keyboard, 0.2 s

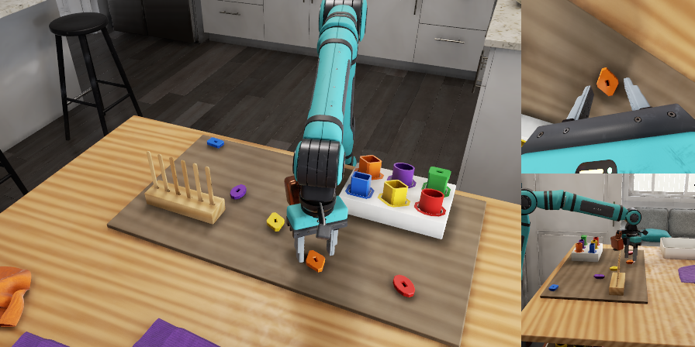R 87 734 728, 0 100 0, -96 0 -27, 56. Camera 1652, -2 59 81, 100 4 0

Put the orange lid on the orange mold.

> f5 s1 e1
